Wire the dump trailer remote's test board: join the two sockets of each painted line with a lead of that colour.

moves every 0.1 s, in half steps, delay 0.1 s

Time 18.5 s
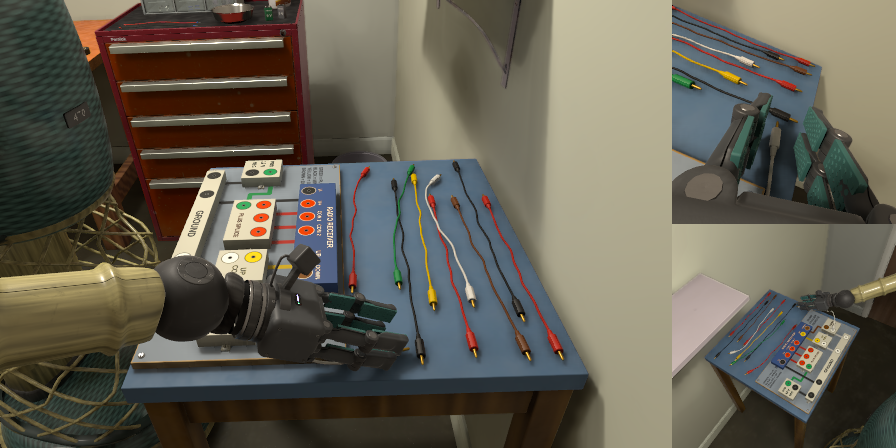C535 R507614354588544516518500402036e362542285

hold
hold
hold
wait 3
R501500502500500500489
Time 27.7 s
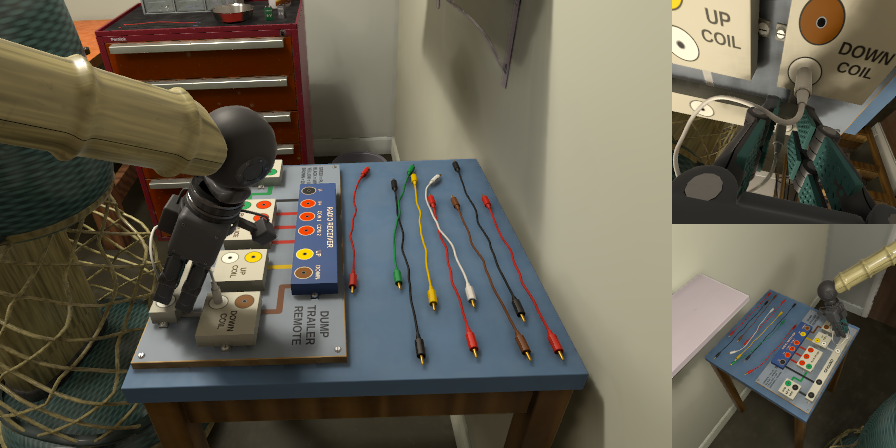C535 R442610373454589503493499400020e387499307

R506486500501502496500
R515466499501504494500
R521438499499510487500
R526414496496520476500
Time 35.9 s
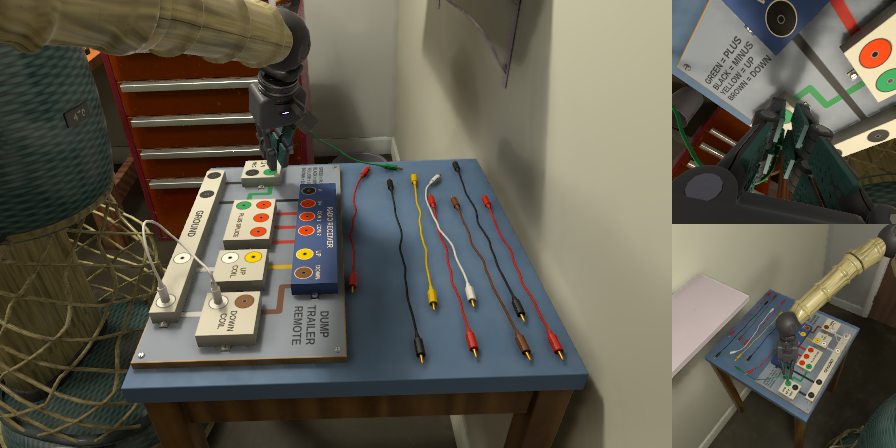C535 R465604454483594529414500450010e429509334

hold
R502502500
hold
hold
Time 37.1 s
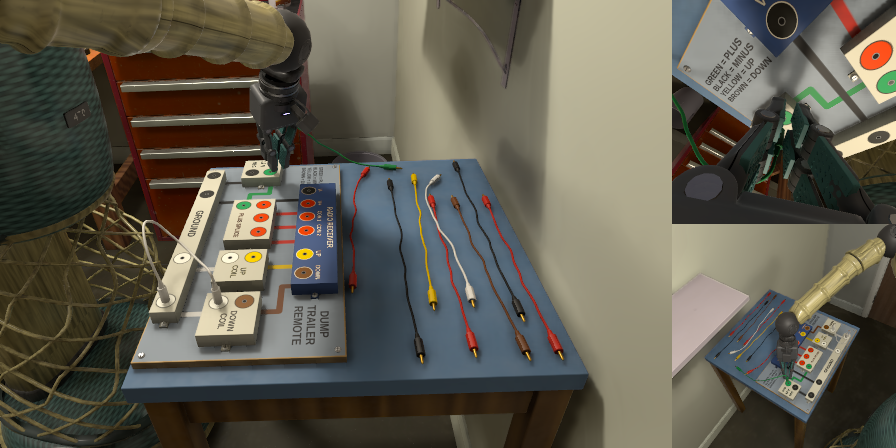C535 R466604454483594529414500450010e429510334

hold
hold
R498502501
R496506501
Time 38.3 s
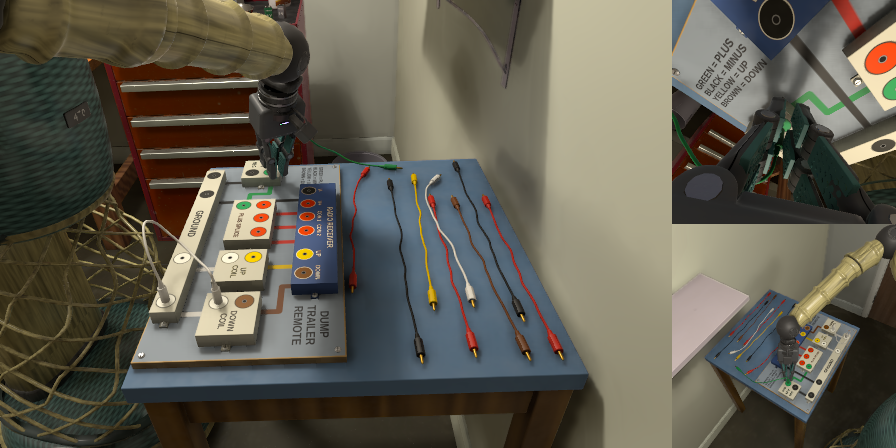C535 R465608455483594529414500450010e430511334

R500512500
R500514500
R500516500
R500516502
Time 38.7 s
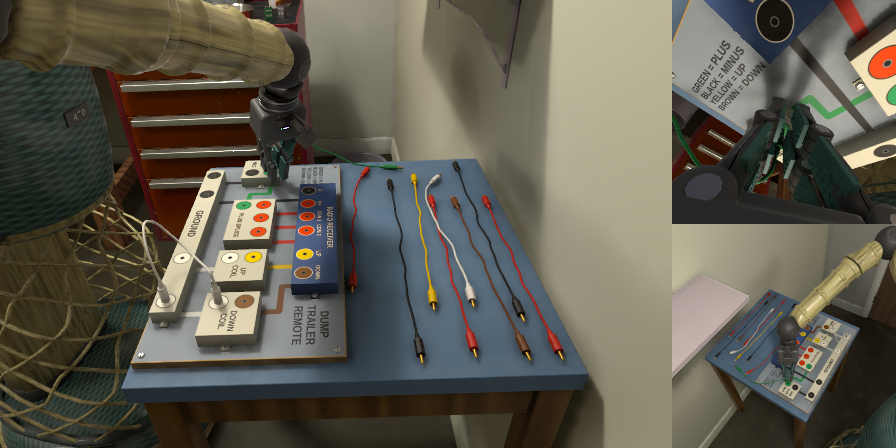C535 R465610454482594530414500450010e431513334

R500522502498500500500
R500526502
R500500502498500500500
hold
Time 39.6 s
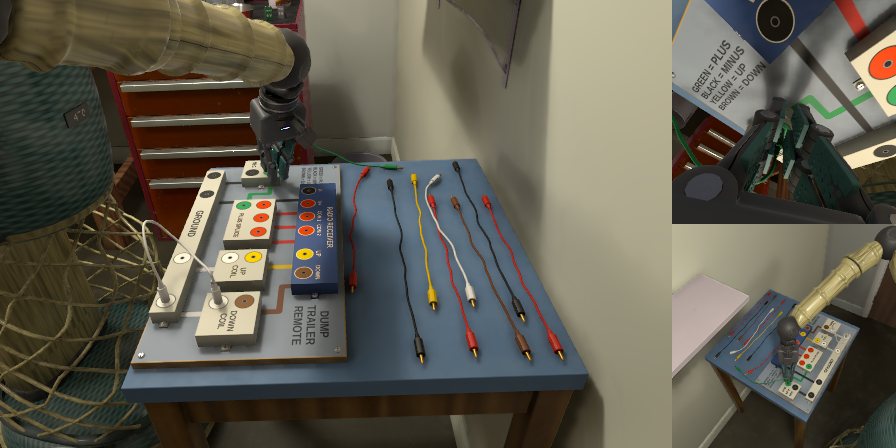C535 R465610454482594530414500449010e431512334

hold
hold
R500498500
R503486497
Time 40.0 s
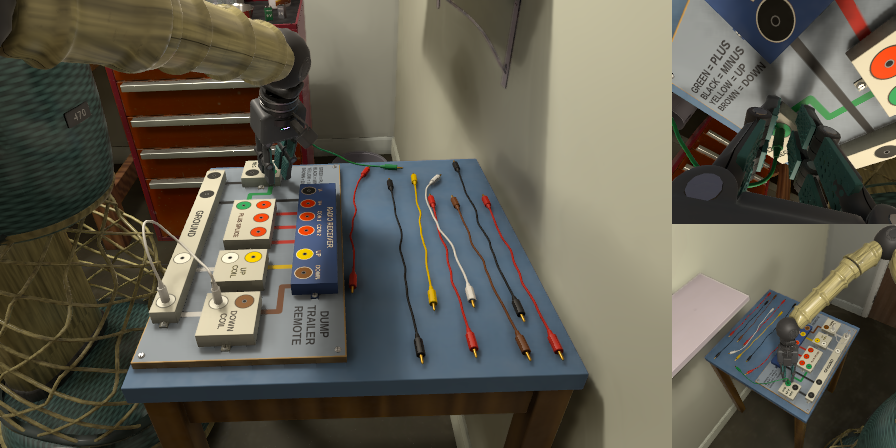C535 R465610455482594529414500449020e431512335

R508466494499498498500
R518440494491492494500
R528416497482482489500
R542404506474474481500
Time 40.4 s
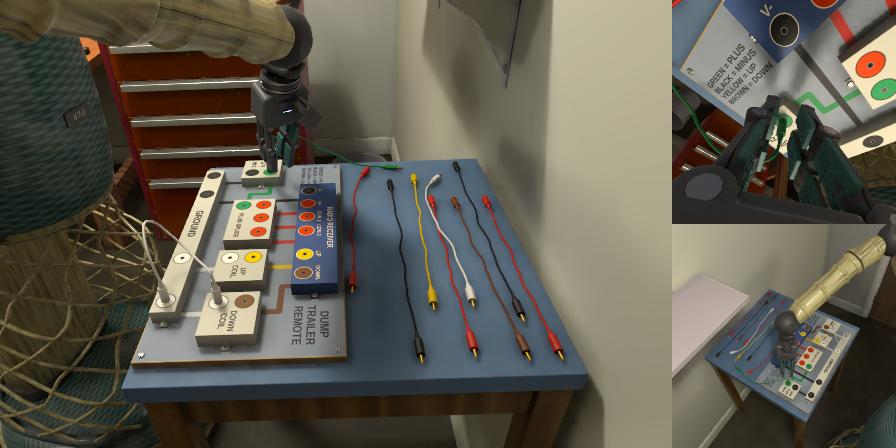C535 R469598453485596522417500444020e429503337

R550408514467468473500e505414578
R557428520463464466500
R564456526462462462500
R569486530463464458516
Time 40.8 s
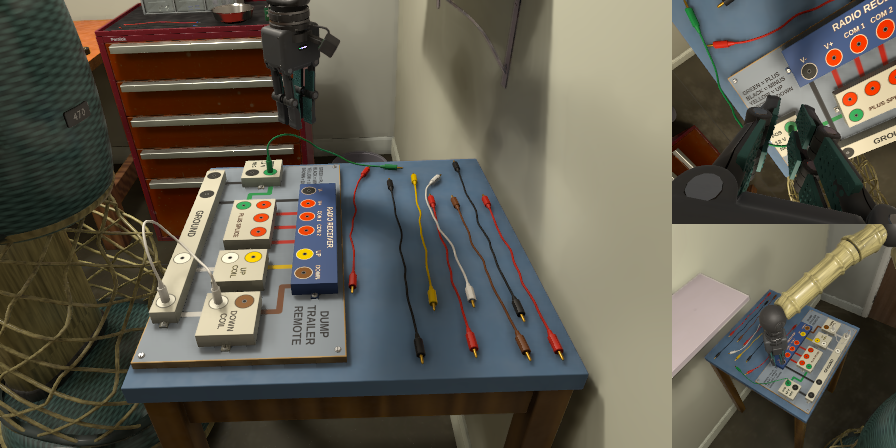C535 R481583457506600495434500425020e431486356

R573514530466466454500
R574534533469470451500
R574546535471472450500
R571554536475474451500e530496604
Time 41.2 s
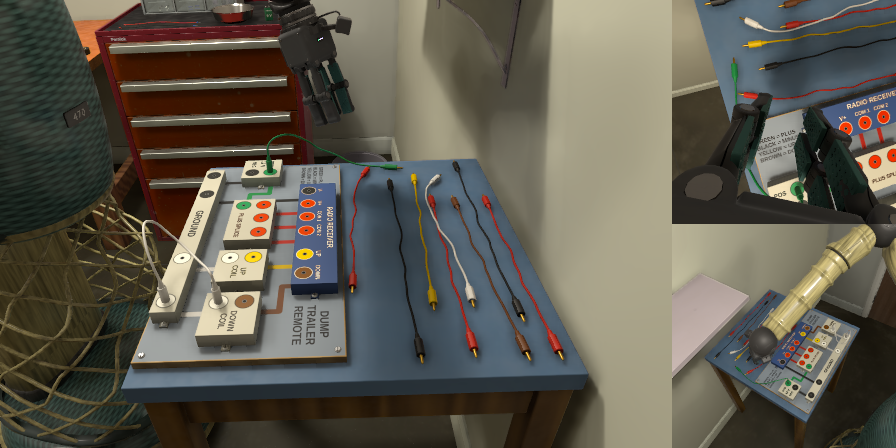C535 R497589463541588478453500412036e435478379

R571558536479476452500
R570562534481476452500
R564566534483476452500
R551564533486478455500
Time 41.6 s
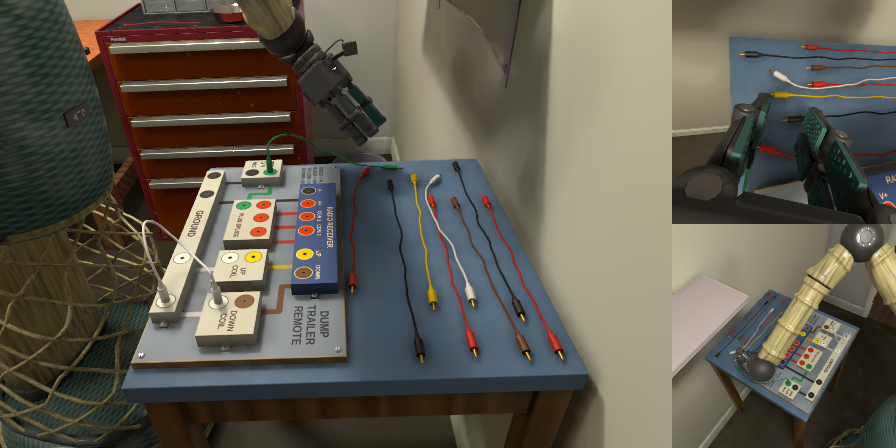C535 R512602470572565476469499405036e443483399

R539560526491482463500
R524548518495486472500
R514536512497490481500
R504522507499494489500
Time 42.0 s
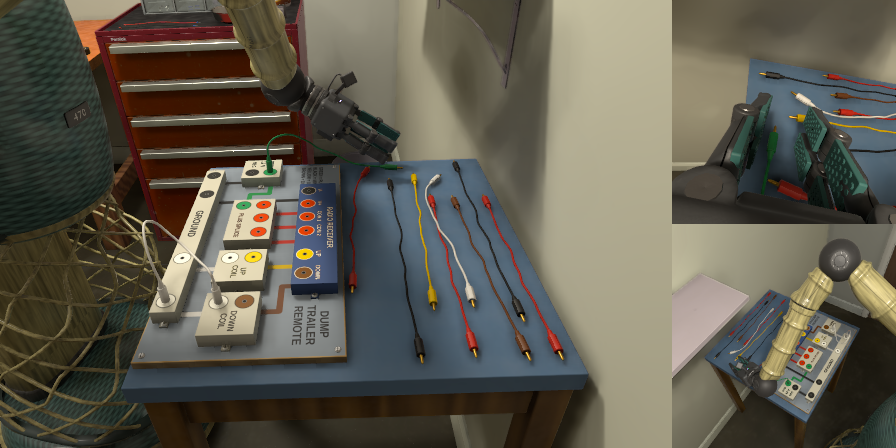C535 R518612475586547481479500402036e450493410

R501510502499496496500
hold
hold
hold
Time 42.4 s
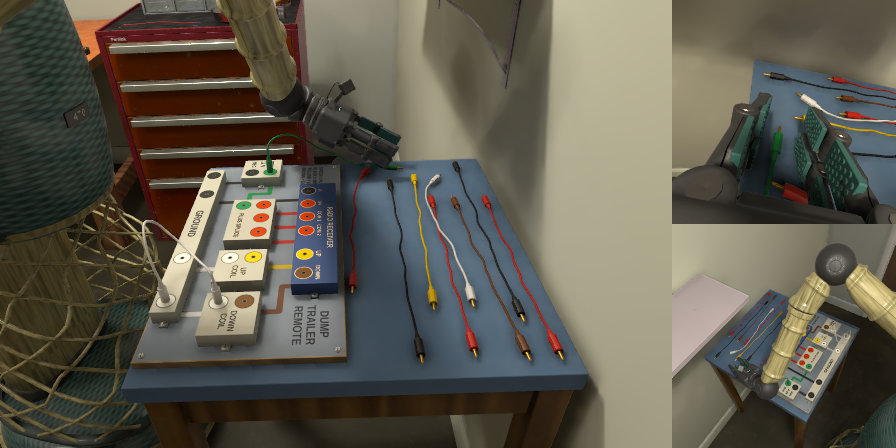C535 R518613475588545482481500402036e451494411

R500502500500500500489
R498506500
R498510500
R500512500
R500512500
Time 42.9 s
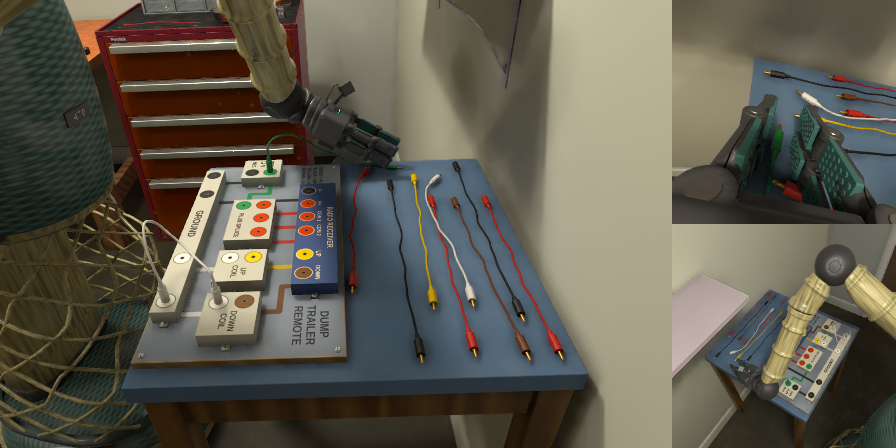C535 R518615475588545482481500402025e451495411

R500512502
R498512501
R500512500
R500510500
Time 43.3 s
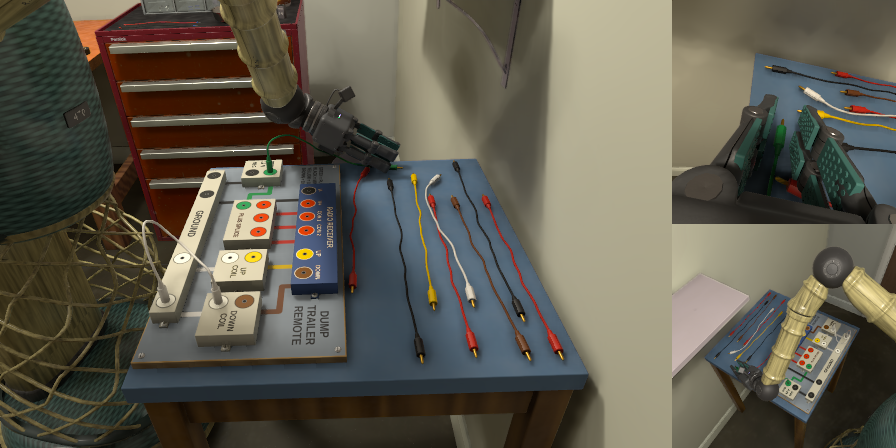C535 R518617475588545482481500402025e452497411

R500500500
hold
hold
hold
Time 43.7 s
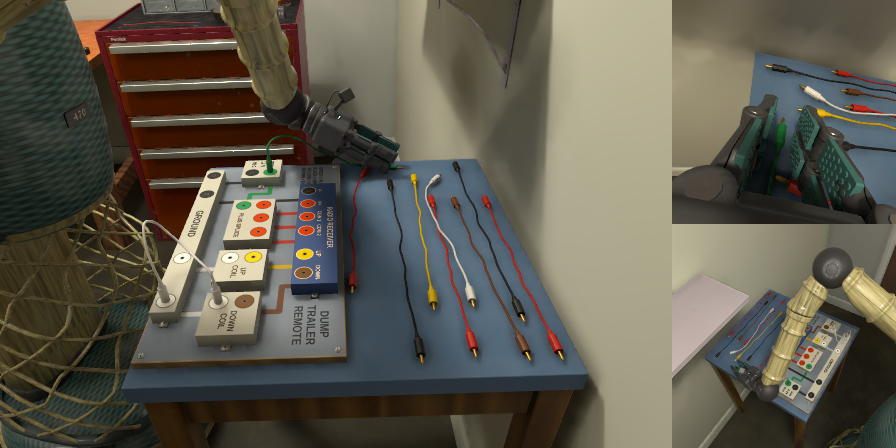C535 R518617475588545482481500402025e452497411

hold
hold
R500500500500500502475
hold
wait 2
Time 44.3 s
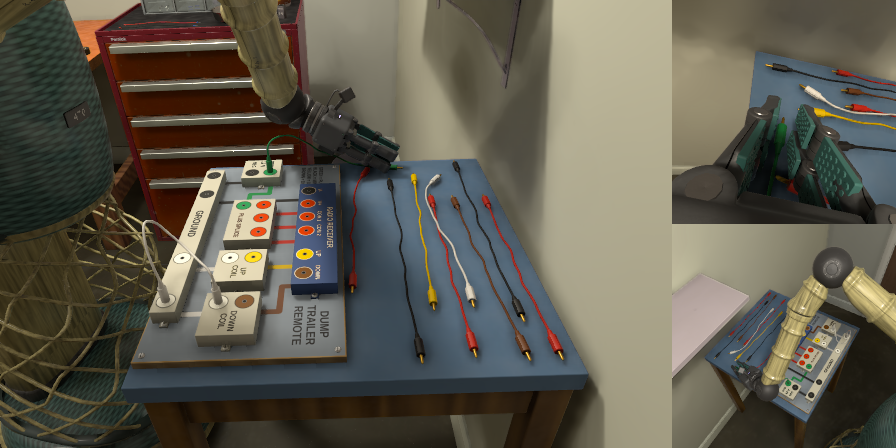C535 R518617475587546482481499402010e452497411

hold
hold
R493482496502498509500
R481464493505494522500
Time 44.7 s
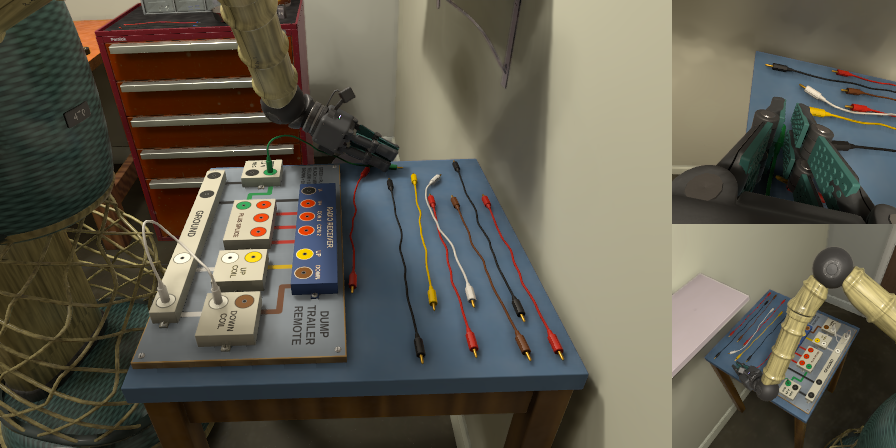C535 R518617475587546483481499402010e452496409

R463452483507488537500
R447452474507482547500
R438460468504476550500
R436472468502474550500
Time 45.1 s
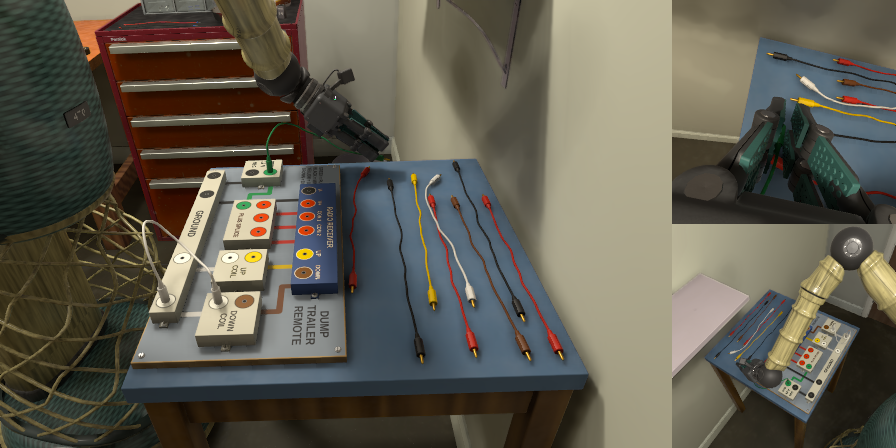C535 R509607471572569493491499400010e441481390

R438480468501472546500
R442486469500472541500
R446490468498474534500
R448492469496474532500
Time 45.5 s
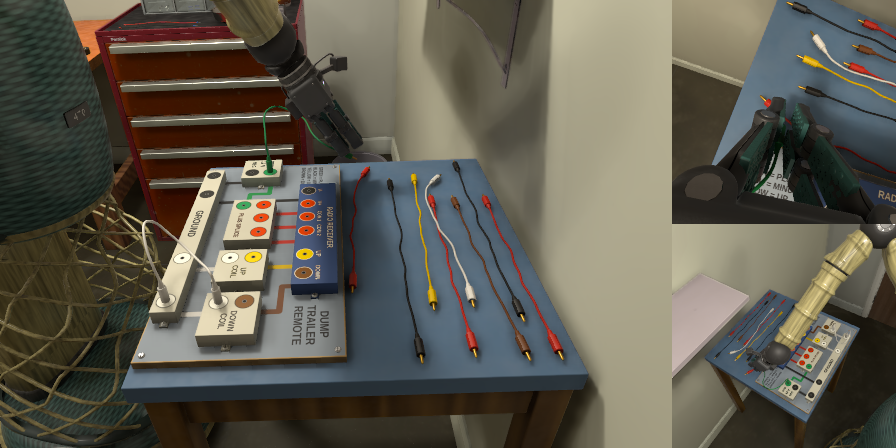C535 R496603464547588505512500401010e431473376

R448494469494474532500
R449496467492472531500
R448498462490468533500
R444496459488464532500
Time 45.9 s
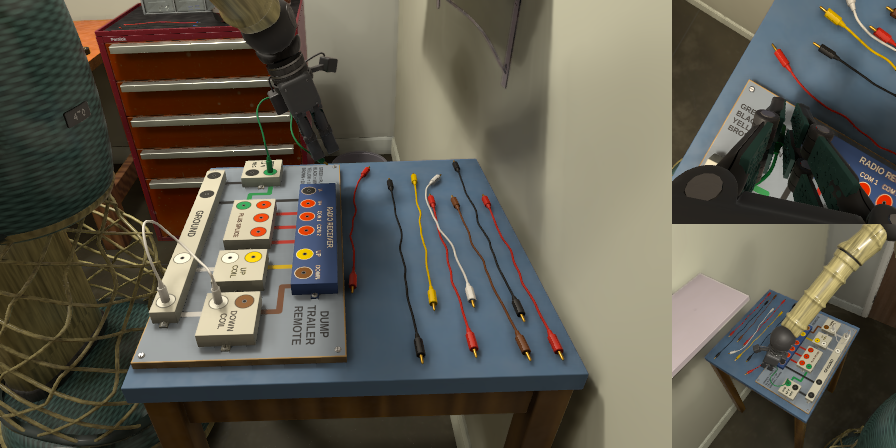C535 R484602457525596508532500405010e427477362

R443496457484460533500
R441496456479456534500
R441498454475454535500
R443498455471452534500
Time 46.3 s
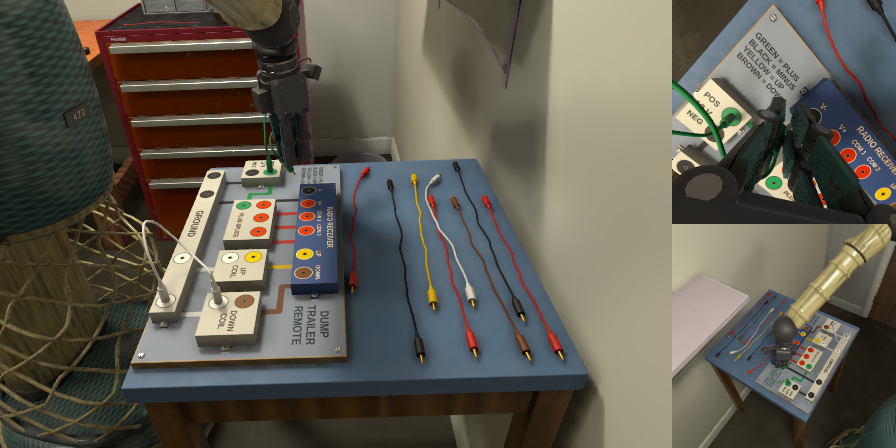C535 R472601448501600500559500419010e427483354

R445502455467452533500
R448508462466452529500
R456514470468458523500
R466516479471466517500
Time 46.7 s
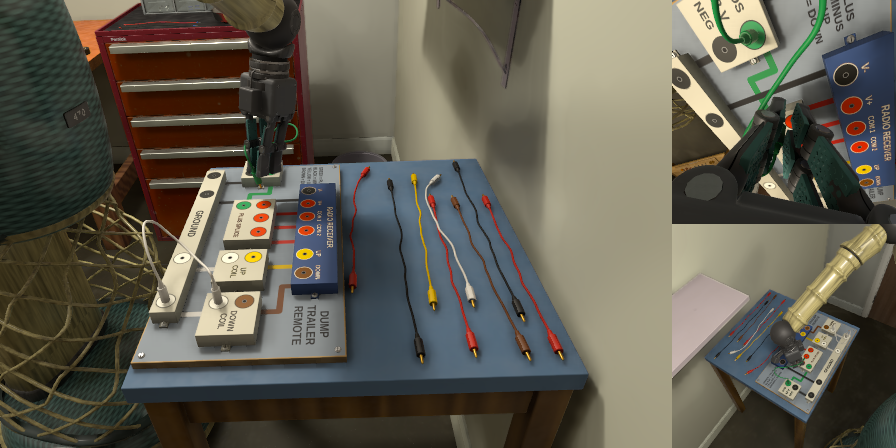C535 R460602439483595475583500445010e431483361

R476514488478478513500
R487512495486486507500
R495506497493492502500
R498502500
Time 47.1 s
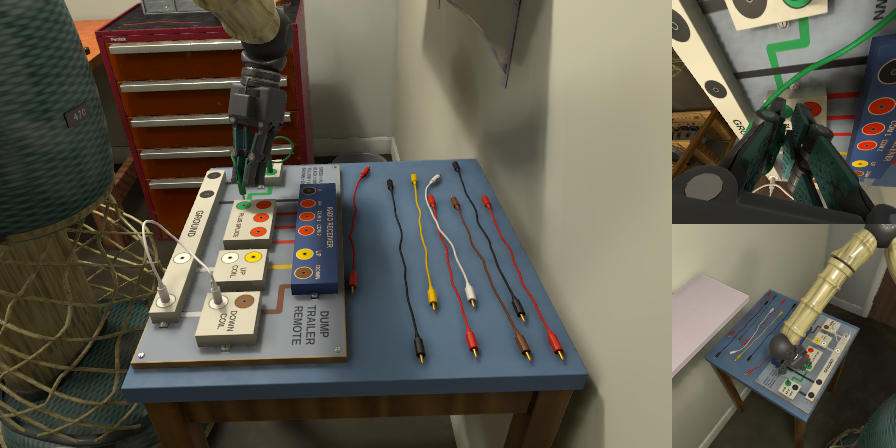C535 R456605437481589459591500458010e434483368

hold
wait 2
R498502500
R498508501
R500512502
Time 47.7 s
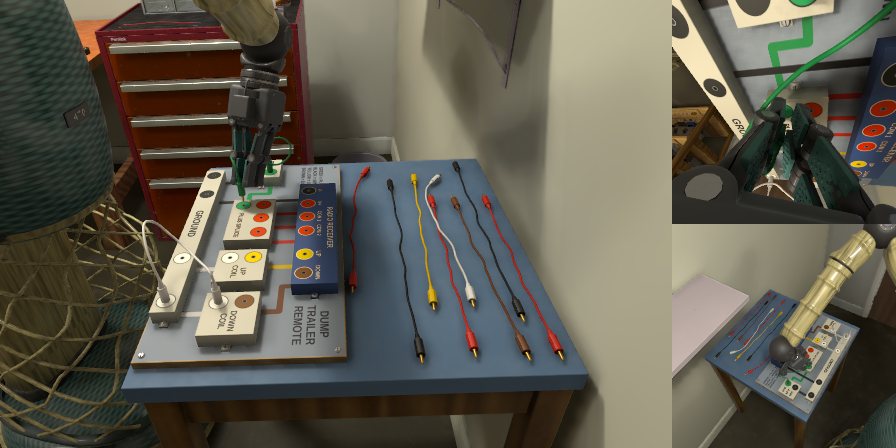C535 R456605436481589459591500458010e435483368

R500512502
R500510500
R498510500
R500510500
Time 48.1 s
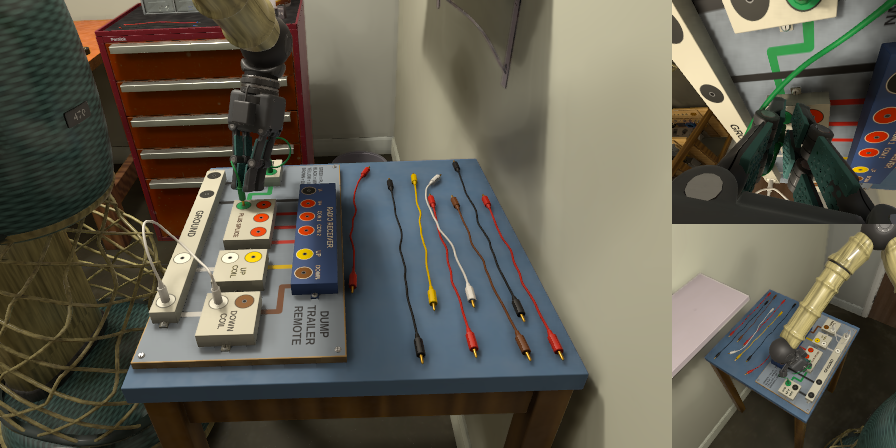C535 R456608437481589459591500458010e436484369

R500512500
R500512500
R500514500
R500514500
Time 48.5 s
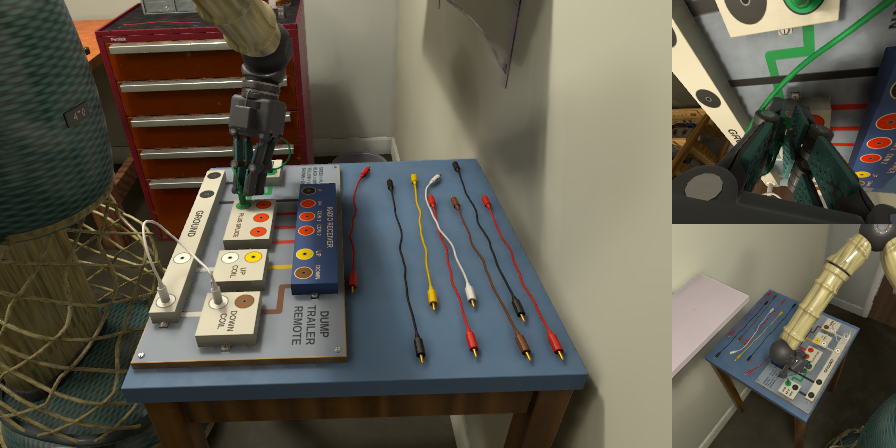C535 R456610437481589459591500458010e437485370

R500514500
R500518500
R500522500
R500500500502500499500
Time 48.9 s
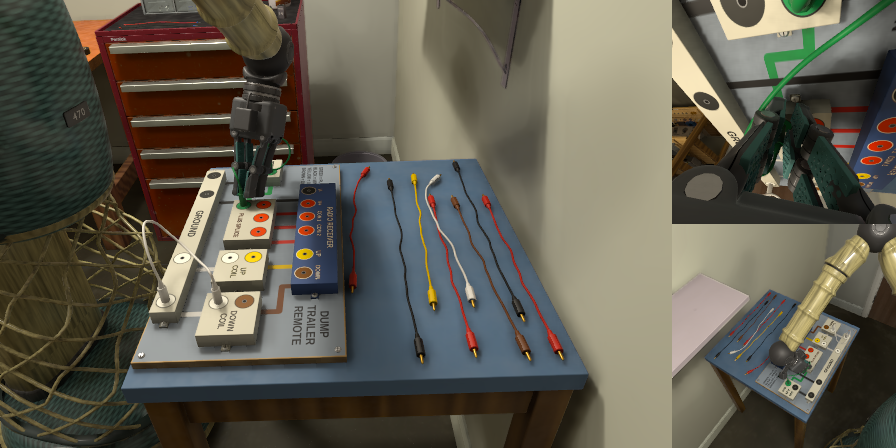C535 R456610437481588457591500458010e438486371

hold
hold
hold
hold
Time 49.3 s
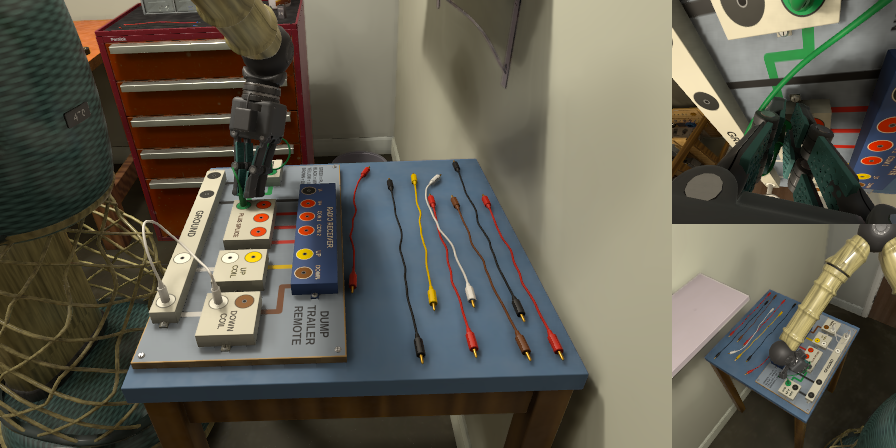C535 R456610437481589458591500458010e437485370

hold
R500500500502500500510
hold
hold
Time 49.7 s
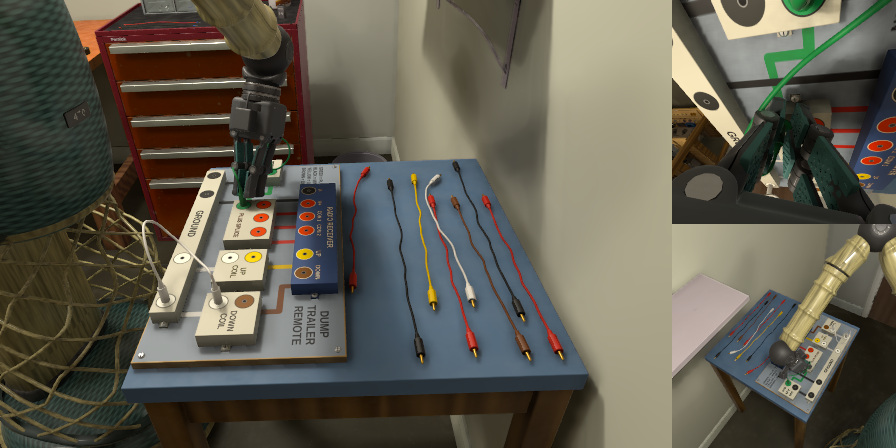C535 R456610437481589459591500458020e437486370

hold
R501490504
R505470512502502499500
R510444517510504494500
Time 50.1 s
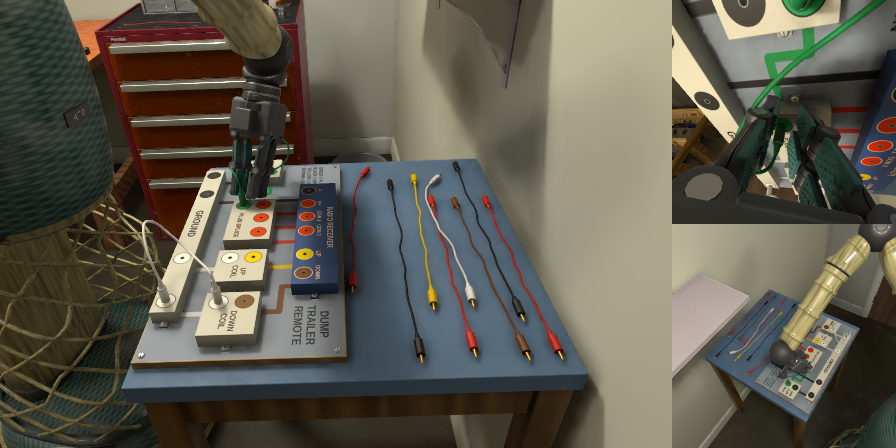C535 R456609437481589459591500458020e436484369

R518414517521508491500
R529400515532512485500
R542406513543516478500
R559430513550518471500
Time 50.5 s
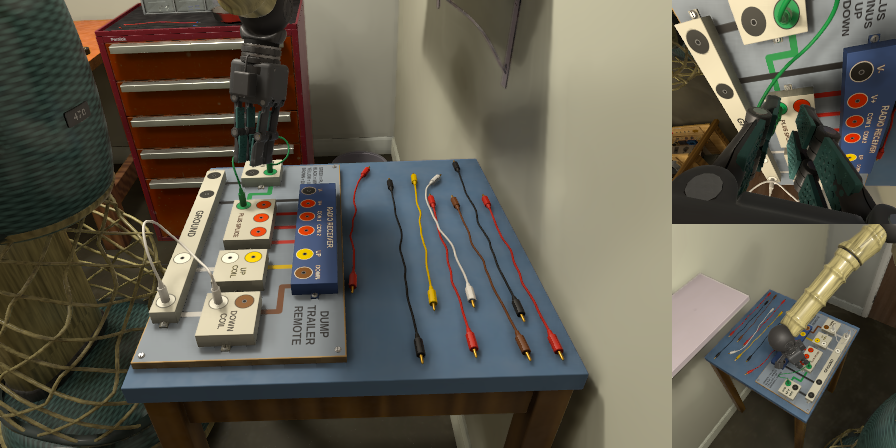C535 R461590441488597477588500452020e423479354

R575460514553518468500
R591492516551518467516
R602516521547516466500
R605530524546512466500
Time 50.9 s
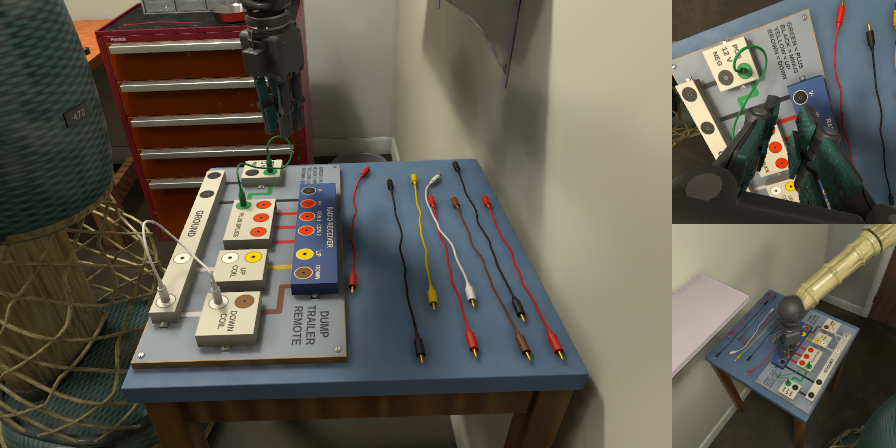C535 R478583444510598514581500441025e417487336

R607540525544508466500
R608544523544506466500
R608546523541504467500
R606548522539500468500
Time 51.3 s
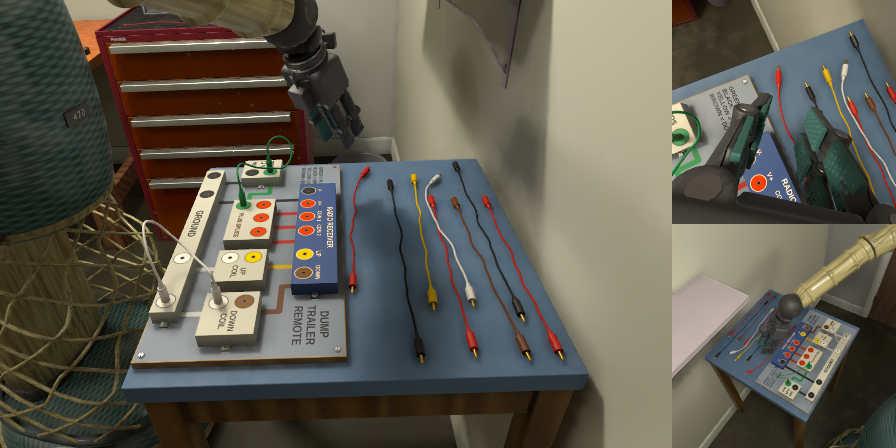C535 R502591449535584542577500436036e422503330

R606550522537500468500e539600485
R600550521537500468500
R588548518534498471500e533616490
R578548517531496475500e529628491
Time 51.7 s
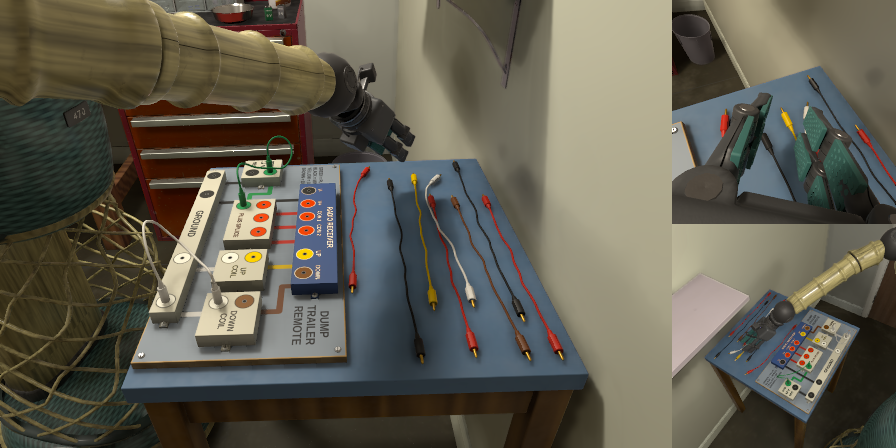C535 R524601454551560562577500436036e430523328

R568550517529496476500e520650484
R554552514526496480500e512660484
R535544509518498486500e501634486
R517530506511498490500
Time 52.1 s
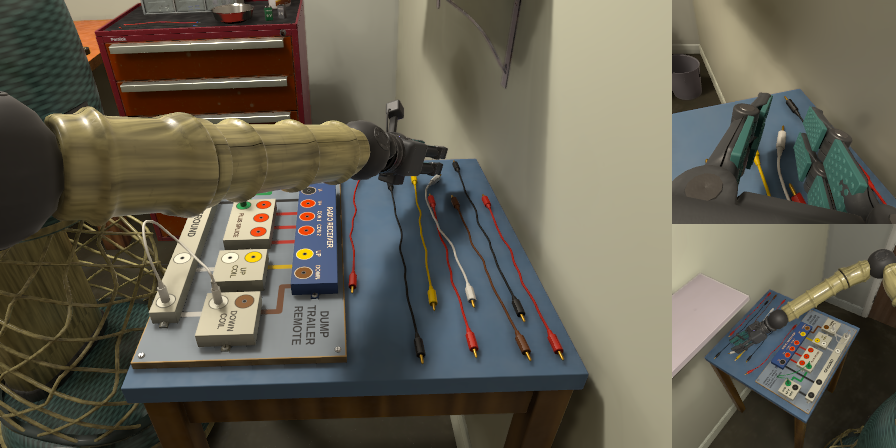C535 R538611456556539573579501439036e433550326

R505516505506500493500
hold
hold
hold
